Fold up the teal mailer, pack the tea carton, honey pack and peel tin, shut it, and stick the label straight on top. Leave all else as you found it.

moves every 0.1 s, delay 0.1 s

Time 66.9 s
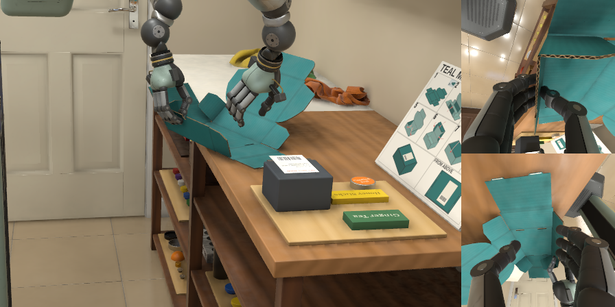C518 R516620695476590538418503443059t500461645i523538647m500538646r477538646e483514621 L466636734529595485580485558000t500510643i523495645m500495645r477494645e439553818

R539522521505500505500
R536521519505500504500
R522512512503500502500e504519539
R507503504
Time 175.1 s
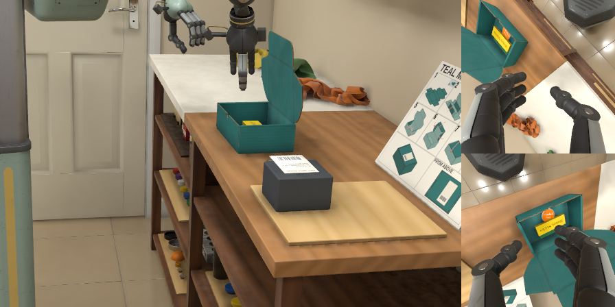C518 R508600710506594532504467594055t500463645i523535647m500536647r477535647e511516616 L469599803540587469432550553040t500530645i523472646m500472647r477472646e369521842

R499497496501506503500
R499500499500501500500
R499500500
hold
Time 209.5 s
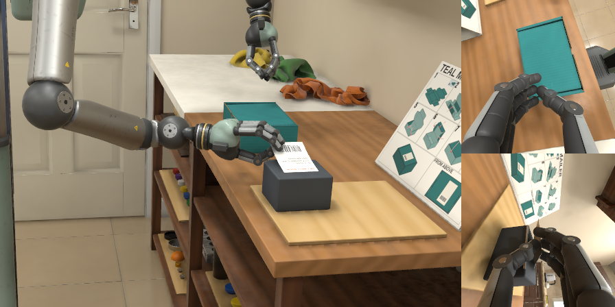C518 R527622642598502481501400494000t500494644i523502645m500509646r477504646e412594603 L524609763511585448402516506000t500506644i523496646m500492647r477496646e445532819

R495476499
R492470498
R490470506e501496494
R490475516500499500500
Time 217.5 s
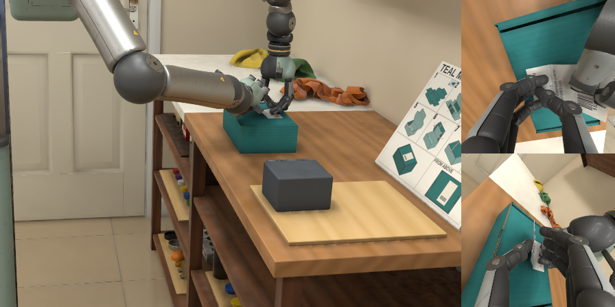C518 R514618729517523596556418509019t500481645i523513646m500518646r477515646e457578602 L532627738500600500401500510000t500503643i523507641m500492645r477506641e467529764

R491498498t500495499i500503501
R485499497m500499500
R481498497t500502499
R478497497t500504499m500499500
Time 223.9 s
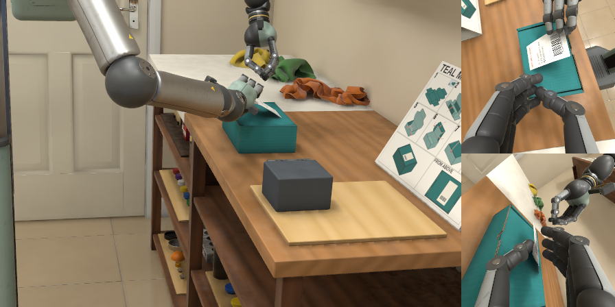C518 R511617728520514597547412503012t500485645i523514647m500514646r477514647e452580600 L523609763511585448402517505000t500502640i523500644m500491647r477500644e444528820

R498506500497501516500 Lt500494497i500500501m500508497r500500501
R500506500497501515500 Lt500503501i500494503m500505498r500494503
R501505500498501515500 Lt500509504i500491504m500502500r500491504
R501505500498500513500
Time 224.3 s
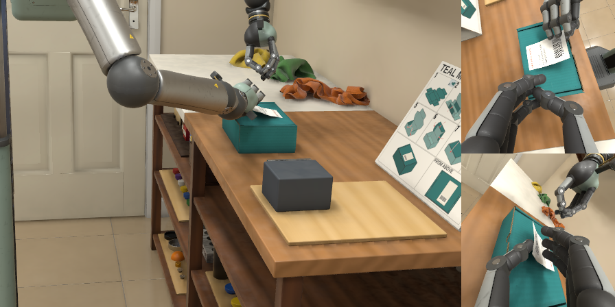C518 R511621728517522596567426505012t500485645i523514647m500514646r477514647e453580601 L523609763511585448402517506000t500501639i523502643m500489648r477502643e444528820

R501504500498500509500t500499500 Li500495502
R500502500499500505500 Lt500498499i500501500m500504499r500501500
R499501500500500503500 Lt500487493i500507497m500510496r500507497
R499500500500500501500 Lt500479487i500511494m500514493r500511494
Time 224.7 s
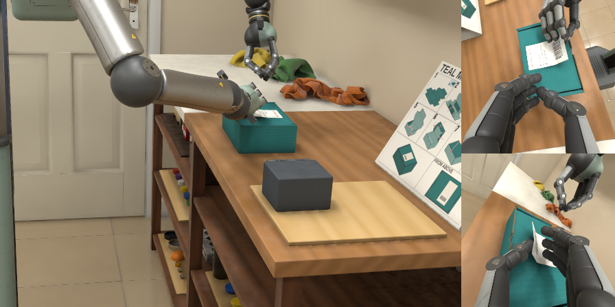C518 R512622728514525596576435506012t500484645i523514647m500514646r477514647e454580602 L523609763511585448402517506000t500505641i523497645m500491648r477497645e444528820

Lt500485491i500507496m500511494r500507496
Rt500500501 Lt500494497i500499500m500508496r500499500
Lt500503501i500494503m500506498r500494503
Lt500509504i500491505m500502500r500491505
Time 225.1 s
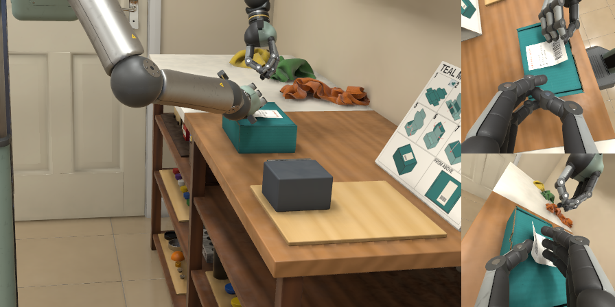C518 R512623728514525596576435506012t500484645i523514647m500514646r477514647e455580602 L523609763511585448402517505000t500499638i523504642m500489647r477504642e444528820

hold
Lt500506503
Lt500498499i500501499m500505498r500501499
Lt500487493i500507496m500510495r500507496
R499499499t500500499 Lt500479488i500511494m500514493r500511494
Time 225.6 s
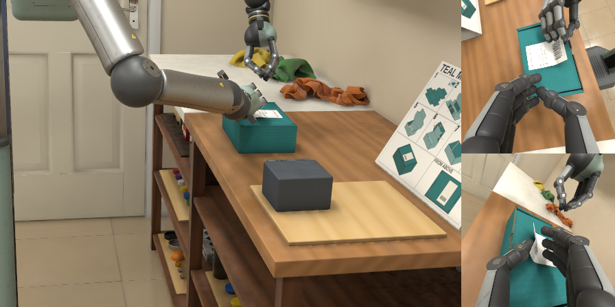C518 R512623728514525596576435506012t500484645i523514647m500514646r477514647e455580602 L523609763511585448402517505000t500506641i523497646m500491648r477497646e444528820

Lt500485492i500507497m500511495r500507497
R499499500 Lt500494497i500500501m500508497r500500501
Rt500501500 Lt500502500i500494503m500506498r500494503
L499499499t500508503i500491504m500502500r500491504
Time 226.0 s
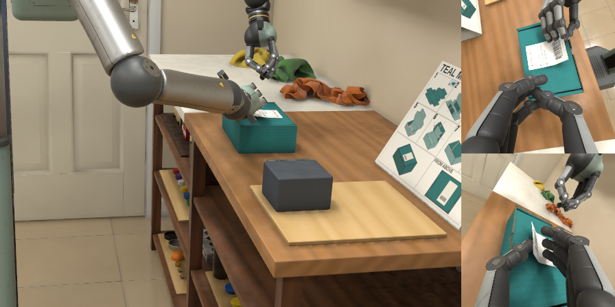C518 R512622728514525596576435506012t500484645i523514647m500514646r477514647e455580602 L523609763511585448402517506000t500499638i523505642m500489648r477505642e444528820

L502502490506500502500t500508503
R499499499500499500500 L506507478514500504500r500495502
L509510470519501505500t500498499i500501500m500505499r500501500
R500500498500499500500 L509512468520501505500t500486493i500507497m500510496r500507497e538487447
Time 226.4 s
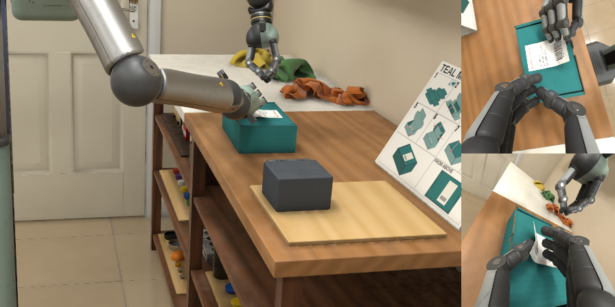C518 R511622728513525596576435506011t500485645i523514647m500514646r477514647e455580602 L525611759509590457401514507000t500506641i523497646m500490648r477497646e450526814

R500500498500498500500 L508513469520500505500t500505502i500498501m500499500r500498501
L506513471520500505500t500509503i500498501m500501500r500498501
L505514472518500504500t500508503i500496502m500501500r500496502
Rt500500499 L505515473514500503500t500505502m500502500
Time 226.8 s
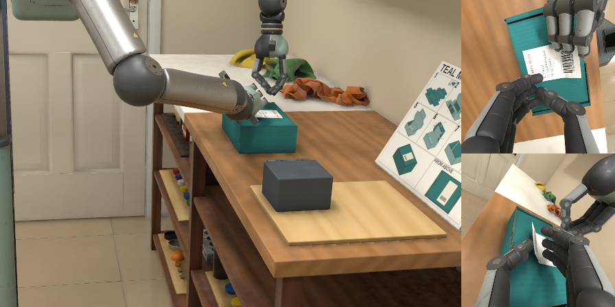C518 R512623728511525596576436508012t500485645i523514647m500514646r477514647e456580603 L528617746502599486401504511000t500507642i523498645m500491648r477497645e464523788

R499499500 L503514481509500502500m500502500
L500511493504500500500t500501502
L498511501m500502499
L497511502t500499501
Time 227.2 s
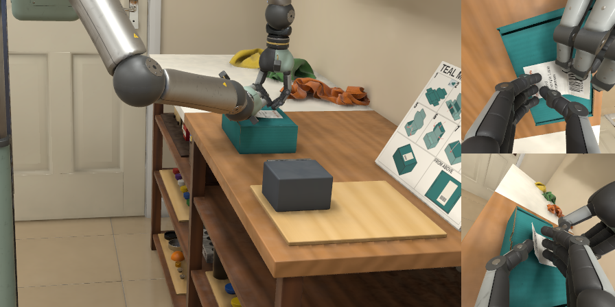C518 R512623727511525596576436508012t500484645i523514647m500514646r477514647e456580603 L530623737500600500401500511001t500511644i523496646m500493648r477496646e467526768

L498511501t500497500
Rt500499501 L498510500m500501500
L498508500t500497500
Lt500496500m500501500
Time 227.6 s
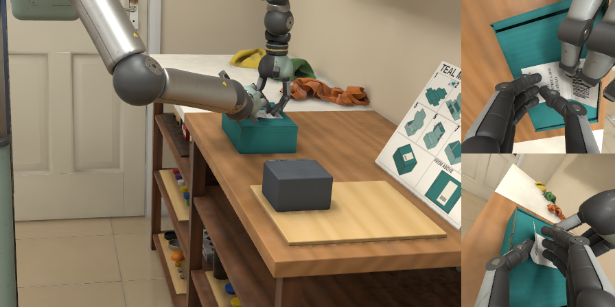C518 R512622727511525596576435508012t500485644i523514647m500514646r477514647e456580603 L530627738500600500401500511000t500511644i523496646m500495646r477496646e467528767

hold
Lt500496500
L497500501t500491496i500504498m500505498r500504498
L495492501t500482491i500509496m500510496r500509496
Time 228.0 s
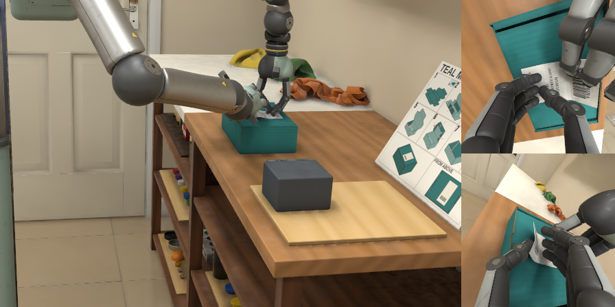C518 R512623727512525596576435508012t500484645i523514647m500514646r477514647e456580603 L530627738500600500401500511000t500510645i523496646m500495646r477496646e467529766

L490489502498500500500t500476485i500513494m500515493r500513494
L484490503496500499500t500479487
Rt500501500 L481495504496500499500t500481488i500505497m500517492r500505497
L481497504496500499500
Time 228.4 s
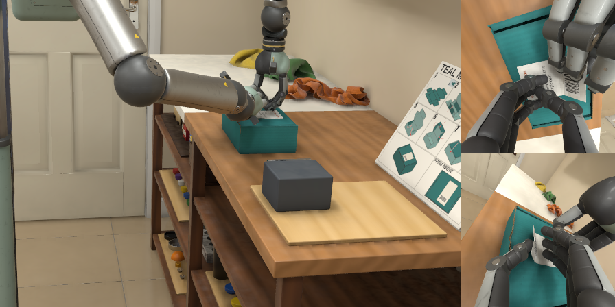C518 R512623727511525596576436508013t500484645i523514647m500514646r477514647e456580603 L527624738500600498401501511000t500502642i523507641m500491648r477507641e467526776

L486501501496500499500m500519492
L493505500i500500501r500500501
L497507500t500487492i500498502m500517493r500498502
L497507500t500493495i500495503m500513495r500495503
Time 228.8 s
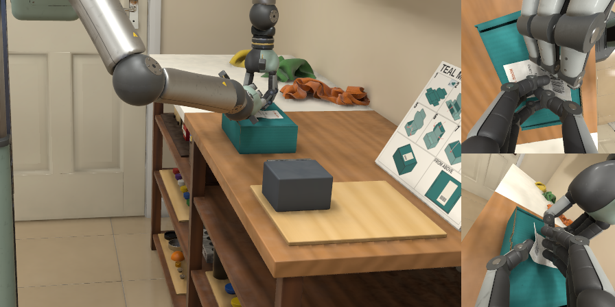C518 R512623727512525596576436508012t500485645i523514647m500514646r477514647e456580603 L521625739502600493401502511000t500502642i523509640m500491648r477509640e464527785

L497507500t500499499i500493504m500509497r500493504
L497507501t500505501i500491504m500505498r500491504e501502496
L496507501t500504501i500493503m500504499r500493503
hold
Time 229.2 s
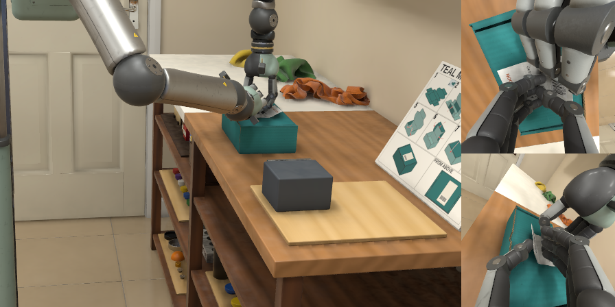C518 R512623727512525596576436508012t500484645i523514647m500514646r477514647e456580603 L521627739502600493401503511000t500505643i523502644m500493647r477502644e464528785

Lt500501500
hold
Lt500494497i500502499m500506499r500500501
Lt500484492i500507497m500511496r500505498
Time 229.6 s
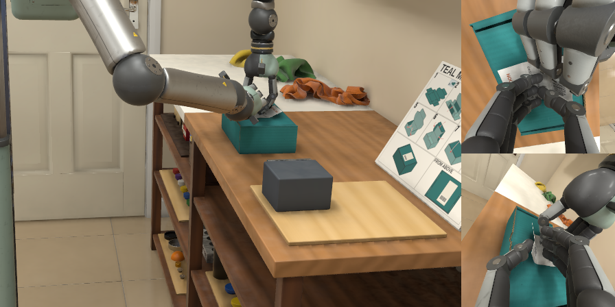C518 R512623727512525596576436508012t500484645i523514647m500514646r477514647e456579603 L521627739502600493401503511000t500508643i523498646m500493646r477501644e464528785

Lt500478487i500511494m500516493r500509495
R498499500 Li500509495
R497500500 L496506501t500482489i500505497r500505497
R496500500 Lt500483490r500501500
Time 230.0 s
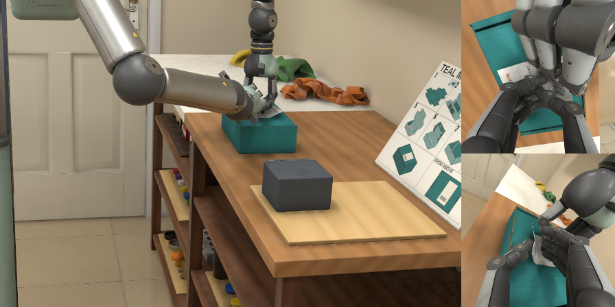C518 R512623727512525596576436508012t500484645i523514647m500514646r477514647e456579603 L521627739502600493401503511000t500502641i523507641m500492646r477508641e464528785

R495499500t500500499 Lm500518493
R495499500
R494499500 Lt500487493i500498502m500515495r500498501
R493498499 Lt500493496i500495503m500511497r500495502
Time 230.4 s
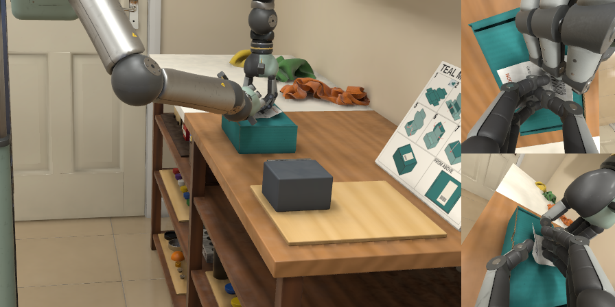C518 R511623727512525596576435508012t500484645i523514647m500514646r477514647e455580602 L521627739502600493401503511000t500502641i523509640m500492646r477509641e464528785

R494498499 Lt500499499i500493504m500507499r500493504
R498500500 Lt500506501i500491504m500504500r500491504
Lm500503500r500493503
Lt500504501
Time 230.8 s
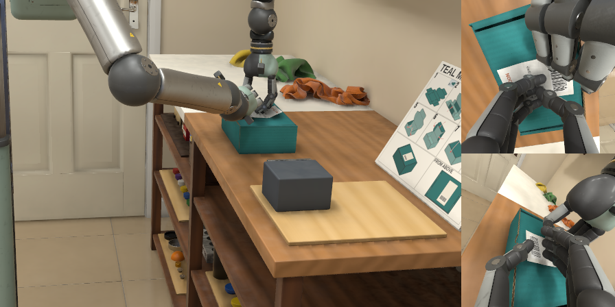C518 R509623727512525596576435508012t500484644i523514647m500514646r477514647e454580601 L521627739502600493401503511000t500505642i523502644m500492647r477502644e464528785

hold
hold
Lt500499500m500502500
R497497496t500497500i500503500m500503500r500503500 L496504501t500490495i500505498m500507498r500502499
R494491483t500493500i500507500m500507500r500507500e499489483 L496499500501499501500t500481489i500510495m500512495r500507496
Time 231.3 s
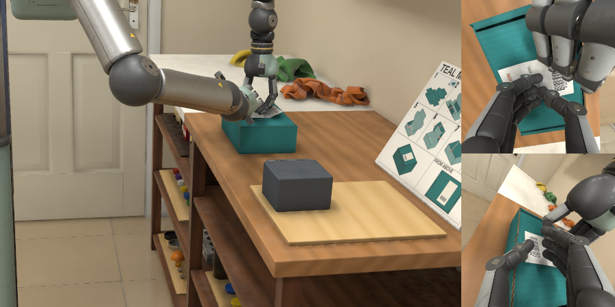C518 R509623727511525596576436508012t500484644i523514647m500514646r477514647e454579601 L521627739502600493401503511000t500508643i523498645m500493646r477501644e464528785

R493486471t500490501i500510500m500510500r500510500 L496493499t500480488i500510495m500514495r500508496
R494485465t500489500i500512500m500511500r500512500 L498488497501499501500t500489494i500504498m500511496r500504499
R495486464t500491500m500509500 L501485497501499501500t500497498i500497502m500508497r500497502
R497487464t500494500m500505500 L507489499502500501500t500505502i500492504m500505499r500492504
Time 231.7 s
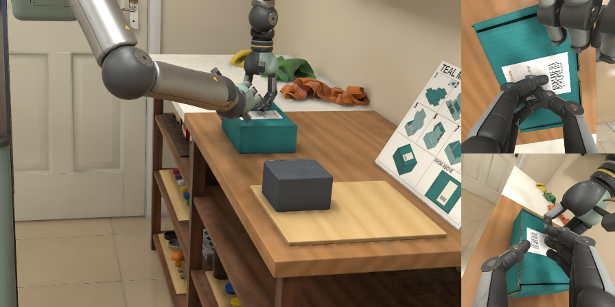C518 R507618716512525596576436508029t500476645i523523647m500523646r477523647e451573591 L521625738501600494401502510000t500501640i523507641m500491648r477507641e465527784

R498488464 L512494501503500501500t500508503i500491504m500503499r500492504e507490474
R499488465 L515495501504500501500e507490468
R499488464 L514496501503500500500e506496472
R498488464 L507501501t500496498i500502499m500505498r500502499
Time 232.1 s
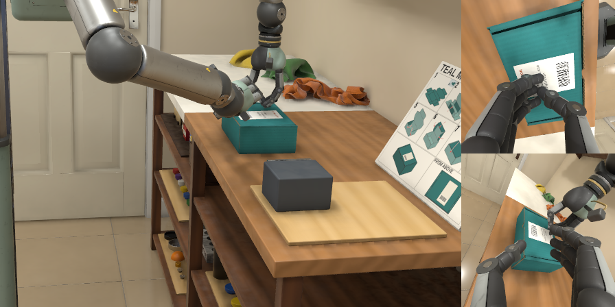C518 R506613700512525596576435508039t500471645i523528647m500528646r477528647e446563580 L526621738500600499400500510000t500508642i523499645m500492647r477499645e467523775

R498487464 L501506502t500486493i500507497m500510496r500507497
R497489465 L499509502t500479487i500511494m500513493r500511494
R498489470 L500508501t500485491i500507496m500511495r500507496
R498494483 L500509500t500494496i500501500m500508497r500500499
